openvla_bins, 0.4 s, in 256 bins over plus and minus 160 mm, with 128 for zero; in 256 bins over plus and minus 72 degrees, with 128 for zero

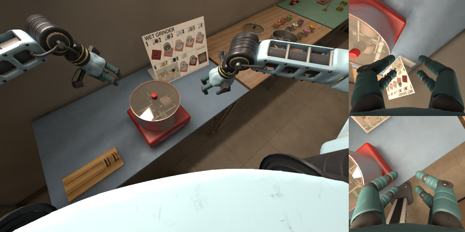R 158 -116 548, -6 20 98, 100 0 6, 34, tips 18 -25 131, 19 25 131, -19 25 131, -19 -25 131. L -254 -154 523, 16 15 98, -92 -33 20, 46, tips 18 31 131, 19 -31 131, -19 -31 131, -19 31 131. Base. Camera 679, 0 -48 -88

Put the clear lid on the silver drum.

128 128 128 128 128 128 79 128 128 128 128 128 128 128 128 128 128 128 128 128 128 128 128 128 128 105 128 128 128 128 128 128 128 128 128 128 128 128 128 128 128
